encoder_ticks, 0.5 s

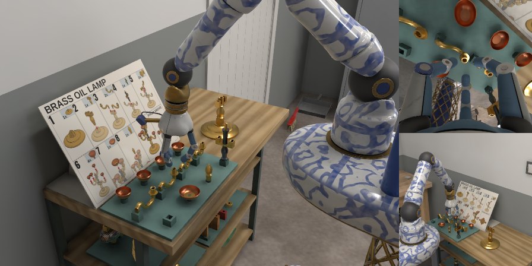R joints -38 41 -11 105 13 32 100, 475 228 99, 5 2 -100, 16 -99 -1, 34, tips 0 -25 147, 22 13 146, -21 13 146. Torso joints 541. Base. Camera -131 945 712, 51 -70 -49, -80 -59 1
1621,2512,1922,3241,2194,2417,3183,34,0,-25,147,22,13,146,-21,13,146,541,0,0,2048

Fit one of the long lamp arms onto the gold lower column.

1614,2549,1915,3201,2202,2455,3211,34,0,-26,147,21,13,146,-21,13,146,541,0,0,2048
